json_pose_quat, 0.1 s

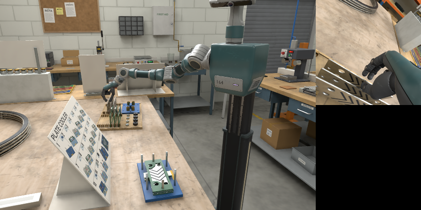R 200 -816 82, 7 -8 -99, 74 -66 11, 12, tips 15 34 124, 24 61 126, 6 61 125, -10 40 66, -21 39 60. Base. Camera 1009 478 545, -67 -67 -32, -71 71 0
{"arm": {"position": [0.200, -0.816, 0.082], "rotation": [0.053, 0.911, 0.409, 0.017], "gripper": 0.012, "thumb": [0.015, 0.034, 0.124], "index": [0.024, 0.061, 0.126], "middle": [0.006, 0.061, 0.125], "ring": [-0.010, 0.040, 0.066], "little": [-0.021, 0.039, 0.060]}, "base": [0.000, 0.000, 0.000]}

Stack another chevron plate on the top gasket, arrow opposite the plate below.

{"arm": {"position": [0.199, -0.816, 0.075], "rotation": [0.052, 0.913, 0.405, 0.017], "middle": [0.006, 0.060, 0.125]}}
